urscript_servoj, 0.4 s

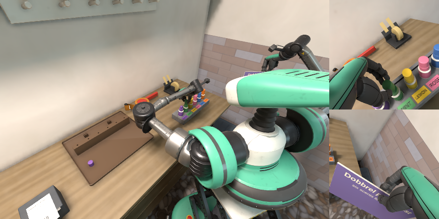R joints 130 87 -73 117 -95 107 -136, 395 -394 342, 0 0 -100, 94 -33 0, 0, tips 15 39 124, 22 52 126, 6 52 125, -10 43 56, -22 42 51. L joints 100 32 -85 109 51 -86 96, 549 19 137, 11 -18 -98, -96 -27 -6, 17, tips 15 -29 124, 24 -62 125, 6 -60 125, -10 -43 56, -22 -42 51. Torso joints 209. Base. Camera -159 440 717, 72 -27 -63, -34 -94 2
servoj([2.2702, 1.5150, -1.2697, 2.0405, -1.6610, 1.8640, -2.3768]) # right
rq_move(255) # right
set_thumb([0.015, 0.039, 0.124]) # right
set_index([0.022, 0.052, 0.126]) # right
set_middle([0.006, 0.052, 0.125]) # right
set_ring([-0.010, 0.043, 0.056]) # right
set_little([-0.022, 0.042, 0.051]) # right
servoj([1.7421, 0.5598, -1.4760, 1.8999, 0.8942, -1.5080, 1.6672]) # left
rq_move(210) # left
set_thumb([0.015, -0.029, 0.124]) # left
set_index([0.024, -0.062, 0.125]) # left
set_middle([0.006, -0.060, 0.125]) # left
set_ring([-0.010, -0.043, 0.056]) # left
set_little([-0.022, -0.042, 0.051]) # left
set_torso([0.209])
set_base([0.000, 0.000, 0.0000])

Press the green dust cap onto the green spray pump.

set_thumb([0.017, 0.060, 0.115]) # right
set_index([0.020, 0.040, 0.120]) # right
set_middle([0.005, 0.044, 0.121]) # right
set_little([-0.021, 0.042, 0.051]) # right
servoj([1.7260, 0.5624, -1.4856, 1.9044, 0.8753, -1.4980, 1.6755]) # left
rq_move(251) # left
set_thumb([0.016, -0.045, 0.120]) # left
set_index([0.022, -0.054, 0.123]) # left
set_middle([0.006, -0.052, 0.122]) # left
set_little([-0.022, -0.042, 0.050]) # left
set_base([0.000, 0.000, 0.0001])
